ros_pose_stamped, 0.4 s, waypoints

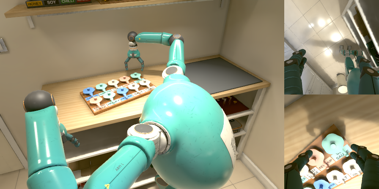R 437 -535 957, 0 2 -100, -96 -28 -1, 98, tips 0 -59 146, 12 57 147, -12 57 147. L 323 359 1056, 1 0 -100, 0 -100 0, 126, tips 0 75 145, 12 -74 147, -12 -74 147. Base. Camera -83 639 1578, 31 -77 -56, -94 -35 -4
right_pose: {position: {x: 0.4373, y: -0.5353, z: 0.9575}, orientation: {x: -0.799, y: 0.602, z: 0.005, w: 0.007}}
right_gripper: {position: 0.0984}
right_thumb: {thumb_x: 0.0000, thumb_y: -0.0585, thumb_z: 0.1456}
right_index: {index_x: 0.0115, index_y: 0.0570, index_z: 0.1469}
right_middle: {middle_x: -0.0115, middle_y: 0.0568, middle_z: 0.1469}
left_pose: {position: {x: 0.3231, y: 0.3588, z: 1.0557}, orientation: {x: -1.000, y: -0.001, z: -0.003, w: 0.002}}
left_gripper: {position: 0.1261}
left_thumb: {thumb_x: 0.0000, thumb_y: 0.0751, thumb_z: 0.1454}
left_index: {index_x: 0.0115, index_y: -0.0741, index_z: 0.1465}
left_middle: {middle_x: -0.0115, middle_y: -0.0741, middle_z: 0.1465}
base: {forward: 0.0000, left: 0.0000, turn_left: 0.000}

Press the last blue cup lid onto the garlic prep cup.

right_pose: {position: {x: 0.4380, y: -0.5379, z: 0.9494}, orientation: {x: -0.799, y: 0.602, z: 0.002, w: 0.006}}
right_gripper: {position: 0.0986}
right_thumb: {thumb_x: 0.0000, thumb_y: -0.0587, thumb_z: 0.1453}
right_index: {index_x: 0.0115, index_y: 0.0574, index_z: 0.1468}
right_middle: {middle_x: -0.0115, middle_y: 0.0567, middle_z: 0.1468}
left_pose: {position: {x: 0.3232, y: 0.3589, z: 1.0556}, orientation: {x: -1.000, y: -0.001, z: -0.003, w: 0.002}}
base: {forward: -0.0001, left: -0.0001, turn_left: 0.000}
